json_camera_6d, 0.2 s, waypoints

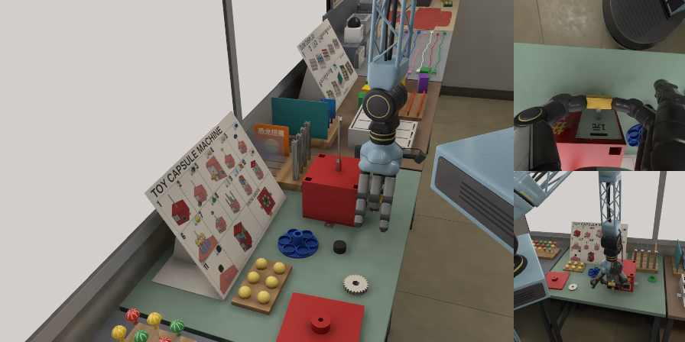R 314 76 1207, 8 86 50, -38 49 -79, 37, tips 0 -31 157, 30 101 174, 0 29 159, -30 104 173. Camera 785, -7 -85 -52
{"arm": {"position": [0.314, 0.076, 1.207], "rotation": [0.923, 0.129, -0.361, -0.376, 0.492, -0.785], "gripper": 0.037, "thumb": [0.000, -0.031, 0.157], "index": [0.030, 0.101, 0.174], "middle": [0.000, 0.029, 0.159], "ring": [-0.030, 0.104, 0.173]}}

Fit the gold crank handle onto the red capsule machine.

{"arm": {"position": [0.313, 0.079, 1.207], "rotation": [0.923, 0.129, -0.362, -0.376, 0.493, -0.785], "gripper": 0.023, "thumb": [0.000, -0.014, 0.150], "index": [0.030, 0.101, 0.174], "middle": [0.000, 0.003, 0.147], "ring": [-0.030, 0.109, 0.169]}}
